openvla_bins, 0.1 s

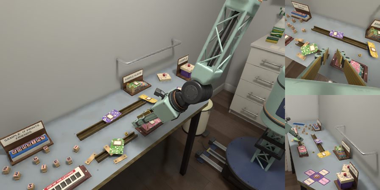R -14 120 913, -62 39 68, 50 -48 72, 37. Camera 726, 1 -81 -59

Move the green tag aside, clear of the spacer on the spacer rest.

118 134 122 126 118 118 54
